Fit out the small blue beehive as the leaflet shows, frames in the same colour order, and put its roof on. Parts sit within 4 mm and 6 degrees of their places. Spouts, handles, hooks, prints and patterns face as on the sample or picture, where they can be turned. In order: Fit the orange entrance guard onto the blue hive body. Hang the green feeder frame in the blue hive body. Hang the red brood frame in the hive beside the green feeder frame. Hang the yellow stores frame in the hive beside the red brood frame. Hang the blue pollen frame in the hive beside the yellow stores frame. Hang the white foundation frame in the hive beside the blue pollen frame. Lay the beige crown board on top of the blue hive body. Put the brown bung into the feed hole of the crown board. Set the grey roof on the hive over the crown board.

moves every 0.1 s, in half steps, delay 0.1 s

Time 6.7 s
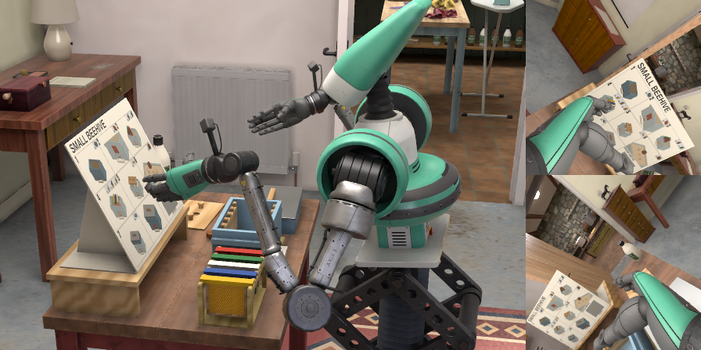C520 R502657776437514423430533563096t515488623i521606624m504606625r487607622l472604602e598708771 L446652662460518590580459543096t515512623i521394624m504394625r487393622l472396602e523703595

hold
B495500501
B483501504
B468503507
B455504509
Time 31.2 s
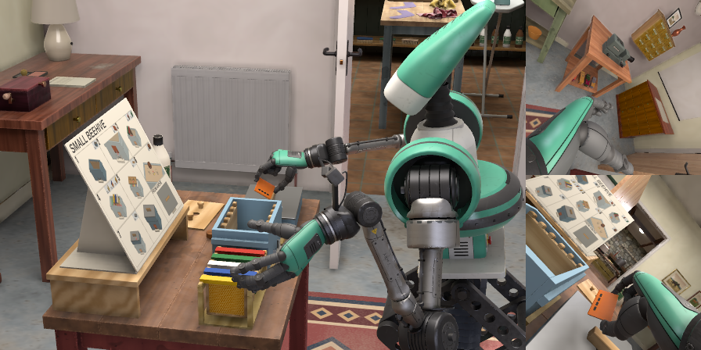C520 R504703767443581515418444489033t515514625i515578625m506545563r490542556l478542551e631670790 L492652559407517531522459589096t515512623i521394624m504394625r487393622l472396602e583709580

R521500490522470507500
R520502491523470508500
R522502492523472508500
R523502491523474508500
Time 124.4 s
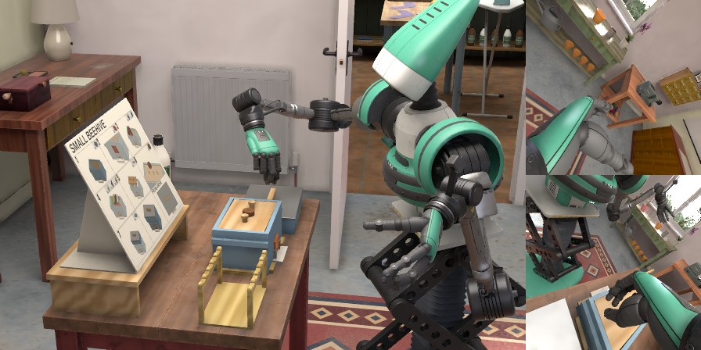C520 R505688741500600498548499412020t515529627i525568627m506562627r490540568l479539560e547666816 L552652558403517486480459589096t515512623i521394624m504394625r487393622l472396602e624708617

Rt500453481i497540482m497548484r497585526l491576528
Rt499473484i496520488m498526487r500567503l489578502
Rt501490492i498509493m499512492l495551482
Rt501497496m500507495r502514493l500517486
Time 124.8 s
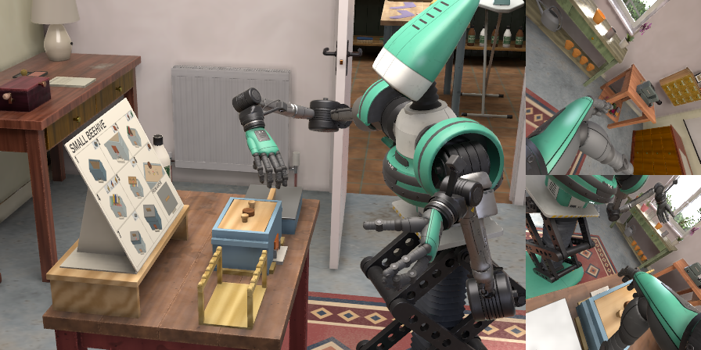C520 R505688741500600498548499412096t514467610i523626610m504623613r486617612l470605600e547666816 L552652558403517486480459589096t515512623i521394624m504394625r487393622l472396602e624708617

Rt502503502i499498502m500498502r500502500l503498502
R502492508500502504500t501510508i499491508m500491508r500494506l503489510
R504486517497506508500t500511509i500489509m500488509r500488509l501488510
R507494530496514514500t500511508i500487509m500488509r500488509l500490507
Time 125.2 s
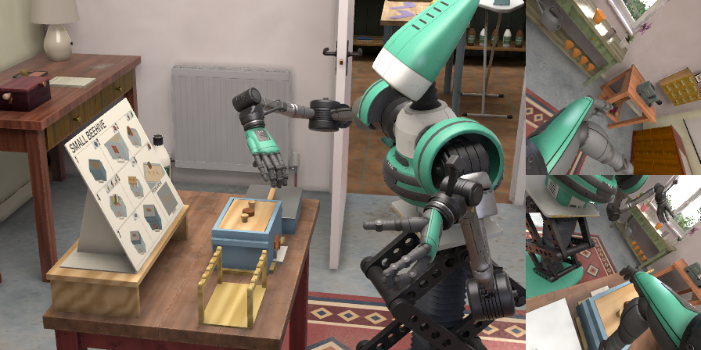C520 R505688742499600498547499412096t515467610i521626610m504625613r487626609l472615594e547666817 L552652558403517486480459589096t515512623i521394624m504394625r487393622l472396602e624708617

R509508546497520519500t500507505i500487509m500488508r500488508
R510518551496522521500t500505503i500489507m500490506r500490506
R510522551495520523500t500504502i500494503m500494503r500494503
R510524551497520524500t500505502i500496502m500497501r500497501e597340520
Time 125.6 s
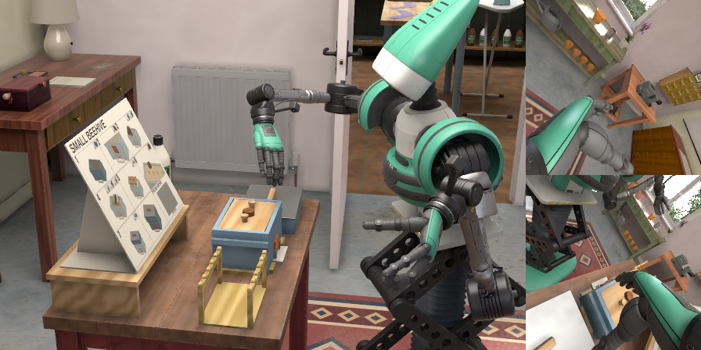C520 R506689750486599496535502406096t515479618i521611622m504610624r488611620l472602603e562651828 L552652558403517486480459589096t515512623i521394624m504394625r487393622l472396602e624708617

R506526556497524527500t500504502
R506526561494528527500t500504501i500494503m500497501
R508528565494528527500t500500501i500498500m500499500
R509530563495528526500t500503502i500499501
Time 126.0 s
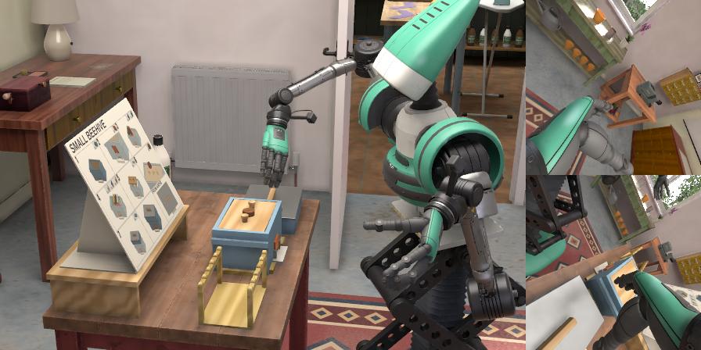C520 R507695764465594498514503401096t515485621i521605625m504606625r488608621l472602604e587620829 L552652558403517486480459589096t515512623i521394624m504394625r487393622l472396602e624708617

R509532560495526526500t500502502i500503499m500501500
R508540555497524524500
R508550550498522522500
R507552538497516515500
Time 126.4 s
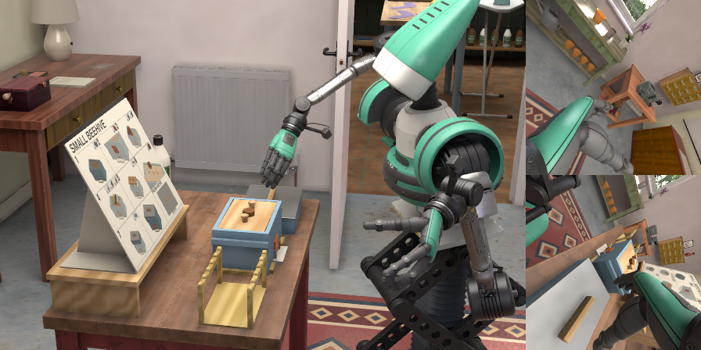C520 R507702775450586503496501400096t515486622i521607624m504607625r488608621l472602604e598619828 L552652558403517486480459589096t515512623i521394624m504394625r487393622l472396602e624708617

R504544519499510509500
R502532508
R501518503
R500506500500500500500
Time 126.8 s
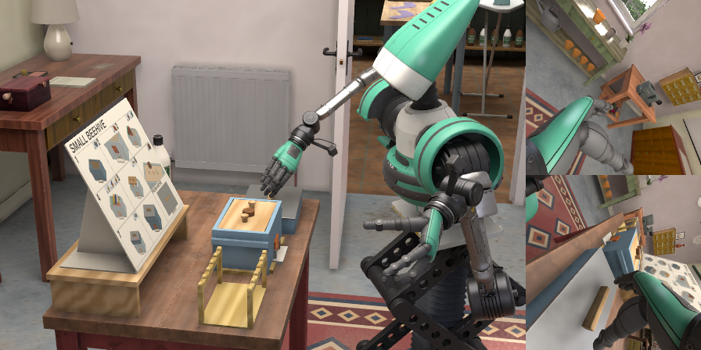C520 R508711781443582506488499401096t515487623i521607624m504607625r488608621l472602604e601624829 L552652558403517486480459589096t515512623i521394624m504394625r487393622l472396602e624708617

R501502498
hold
hold
hold
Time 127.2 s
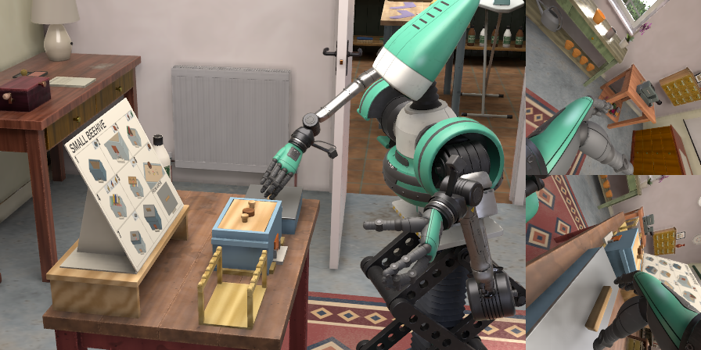C520 R508712781443582506488499401096t515487623i521607624m504607625r488608621l472602604e601625829 L552652558403517486480459589096t515512623i521394624m504394625r487393622l472396602e624708617

R497512501
R497526501
R497530501
R500528500
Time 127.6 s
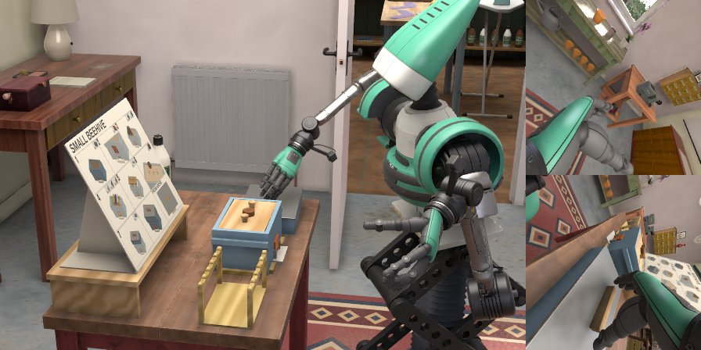C520 R508716781443582506488499401096t515487623i521607624m504607625r488608621l472602604e599627830 L552652558403517486480459589096t515512623i521394624m504394625r487393622l472396602e624708617

hold
R502504501
R500500500
hold
Rt500505502i500498501m500497500r500498501l500496502
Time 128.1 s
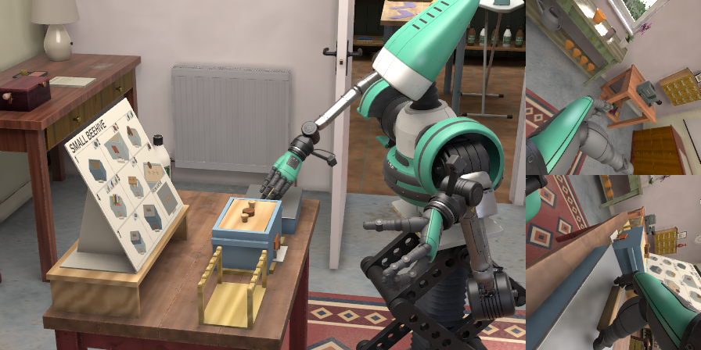C520 R508718781443582506488499401096t515487623i521607624m504607625r488608621l472602604e598629831 L552652558403517486480459589096t515512623i521394624m504394625r487393622l472396602e624708617

Rt500507502i500492502m500491500r500493501l500495503
Ri500489501m500488500r500489501l500495502
Rt500506500i500490501m500495500r500494500
Rt499500500r500496500
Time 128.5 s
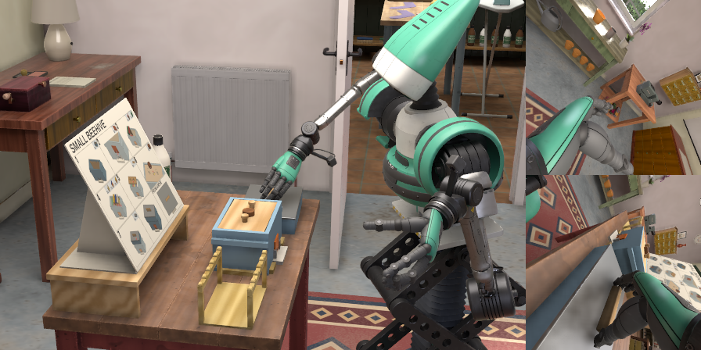C520 R508718781443582506488499401093t515492624i520602625m504599625r488601622l473596606e598629831 L552652558403517486480459589096t515512623i521394624m504394625r487393622l472396602e624708617

Rt500507501i501497501m500498500r500495500l500499501
Rt500518503i501490502m500493500
Rt501532502i501484502m500490500
Rt500533501i501481502m500489500
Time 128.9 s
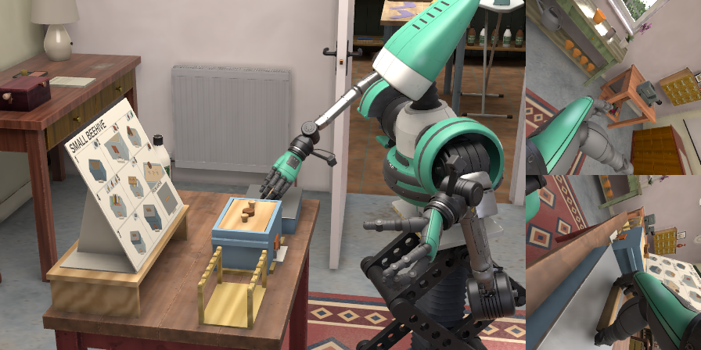C520 R508718781443582506488499401088t516495625i520599625m504598625r488595622l472595607e598629831 L552652558403517486480459589096t515512623i521394624m504394625r487393622l472396602e624708617

Ri501480502m500487500r500498500l500499501
Rm500486500e506510502
Rt499529500e513520501
R502502501501500498500e513524501
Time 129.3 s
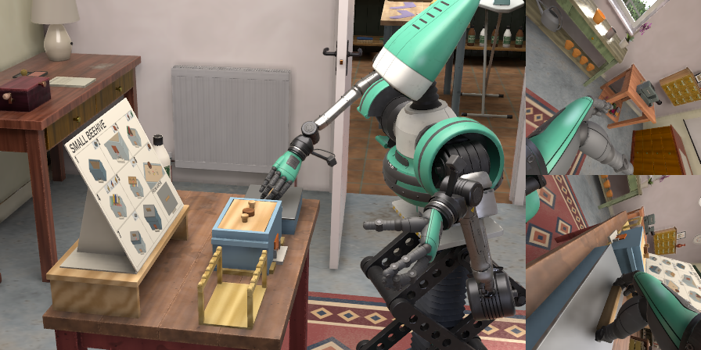C520 R508718781443582506488499401085t516499625i520599625m504599625r488592622l473593608e599630831 L552652558403517486480459589096t515512623i521394624m504394625r487393622l472396602e624708617

Re513524501
R500490500
R501470503e519498496
R501444503
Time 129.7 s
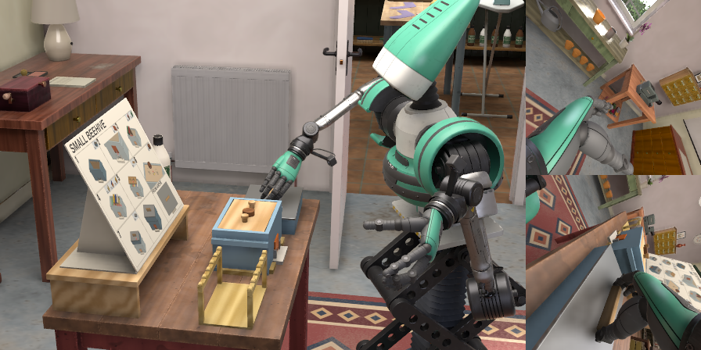C520 R508718781443582506488498401085t516498625i521598625m504599625r488592622l473593608e602635831 L552652558403517486480459589096t515512623i521394624m504394625r487393622l472396602e624708617

R500422500
R498412499
R493406500499502502500
R487410499
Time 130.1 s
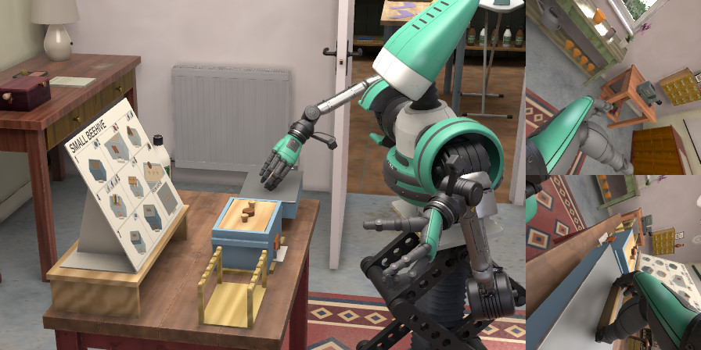C520 R508703781443582506488499401086t516498625i521598625m505599625r488592622l473593608e609632829 L552652558403517486480459589096t515512623i521394624m504394625r487393622l472396602e624708617

R482420488500502500500
R477436466
R472452439500502500500
R472466418
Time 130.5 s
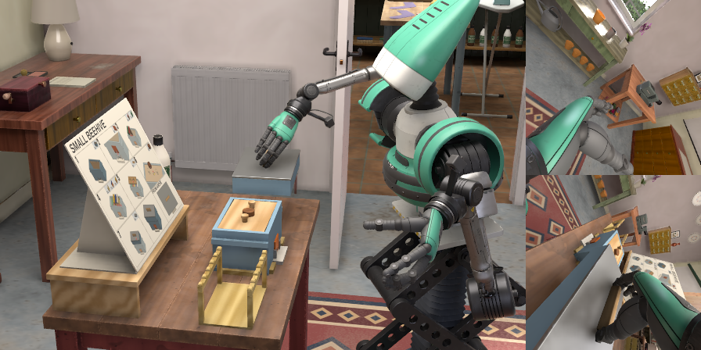C520 R504686778443582507487499401086t516498625i521598625m505599625r488592622l473593608e608629829 L552652558403517486480459589096t515512623i521394624m504394625r487393622l472396602e624708617

R472480406499502502500t500529501
R475490398
R476496397
R479498396500500500500
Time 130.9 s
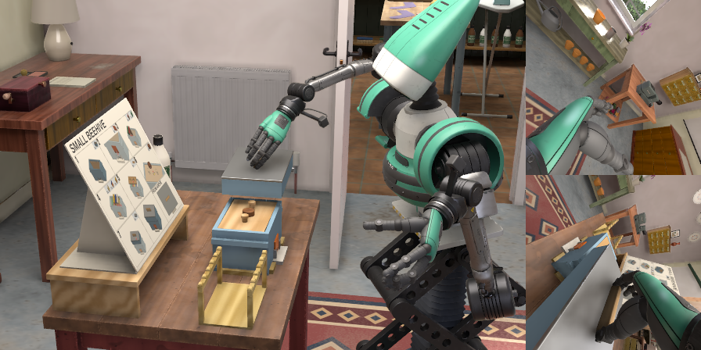C520 R498681759444582508485500401085t516498625i521598625m505598625r488592622l473593608e591627831 L552652558403517486480459589096t515512623i521394624m504394625r487393622l472396602e624708617

R483498397
R485498398
R489498403
R492502409499500502500
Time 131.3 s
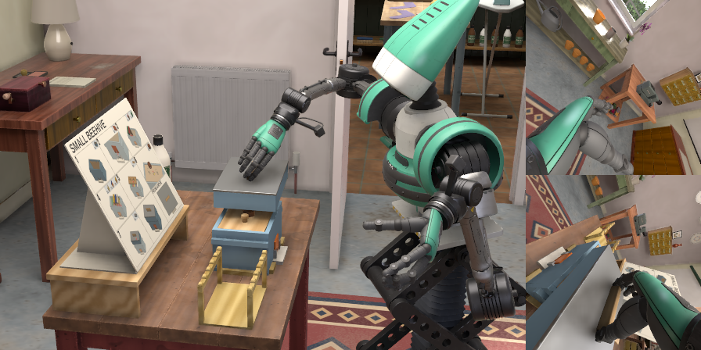C520 R494681736444582508485500401084t516498625i521597625m505598625r488592622l473593608e565646829 L552652558403517486480459589096t515512623i521394624m504394625r487393622l472396602e624708617

R494508420
R496514440499500502500
R498520463
R499518483
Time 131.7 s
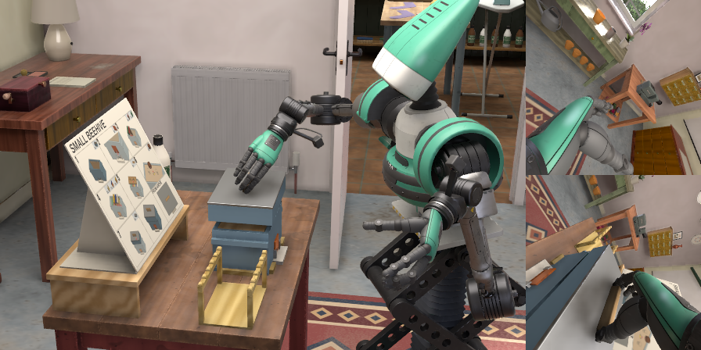C520 R493683720444582508485500401084t516498625i521597625m505598625r488592622l473593608e547663817 L552652558403517486480459589096t515512623i521394624m504394625r487393622l472396602e624708617

R500510493
hold
R501500498
hold
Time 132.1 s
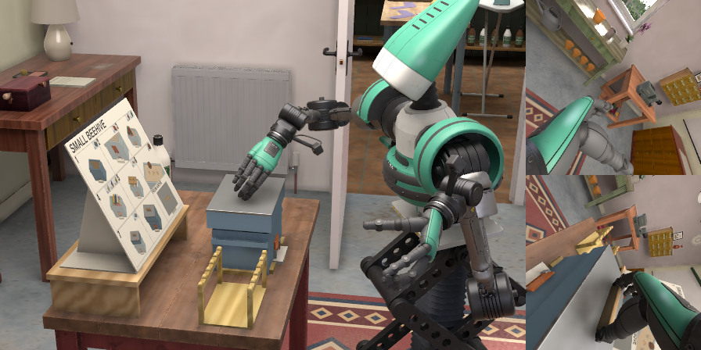C520 R492686717443582508485499401084t516498625i521597625m505598625r488592622l473593608e545665815 L552652558403517486480459589096t515512623i521394624m504394625r487393622l472396602e624708617

hold
hold
hold
R502504504498500499500
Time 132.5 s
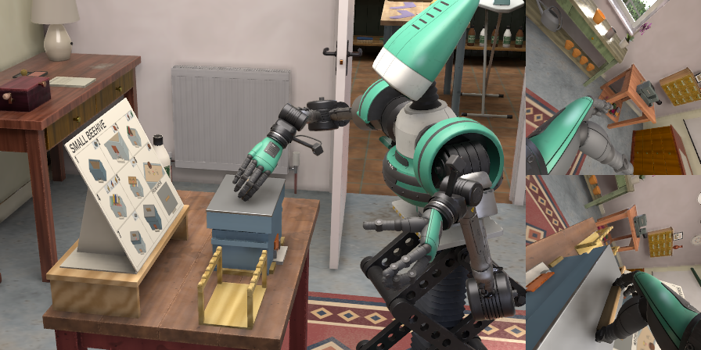C520 R492686717443582508485499401084t516498625i521597625m505598625r488592622l473593608e545665815 L552652558403517486480459589096t515512623i521394624m504394625r487393622l472396602e624708617

R503508507497502498500
R504510505t501528501i499482502
R503512502498500499500
R502514501
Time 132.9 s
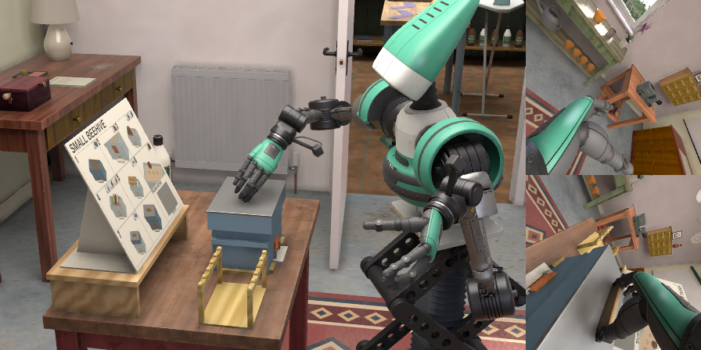C520 R493688718444583507484498401084t516498625i521597625m505598625r488592622l473593608e547665817 L552652558403517486480459589096t515512623i521394624m504394625r487393622l472396602e624708617

R500510500t500529501i499481502
R500506500
hold
hold
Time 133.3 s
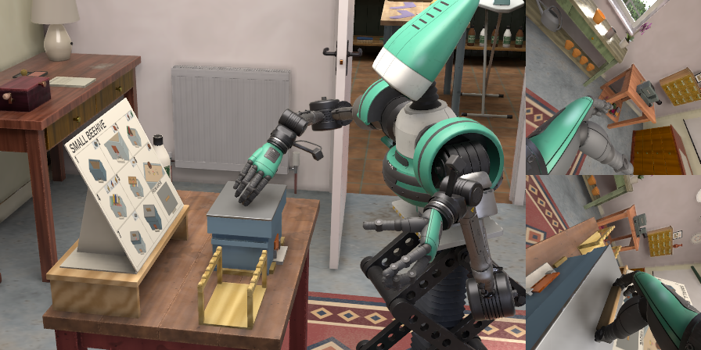C520 R493691718445583507484497401084t517498625i520598626m504598626r488592622l473593608e548666817 L552652558403517486480459589096t515512623i521394624m504394625r487393622l472396602e624708617

hold
hold
R500506500
R501512498
R503514499503498499500t499529500i500481501m501487500
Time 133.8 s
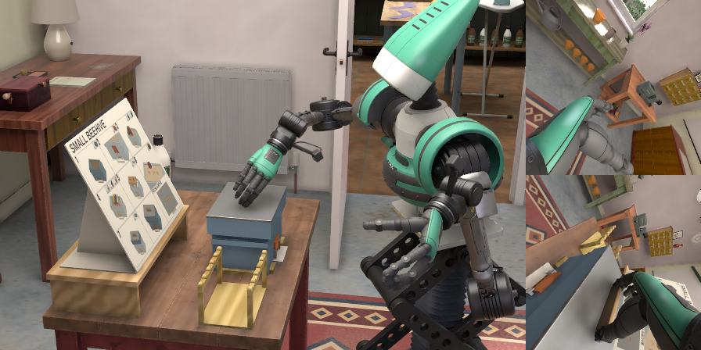C520 R493692718445583507484498401084t517498625i520598626m504598626r488592622l473593608e548666817 L552652558403517486480459589096t515512623i521394624m504394625r487393622l472396602e624708617

R502510501
R500506500500498500500
R500502500
hold
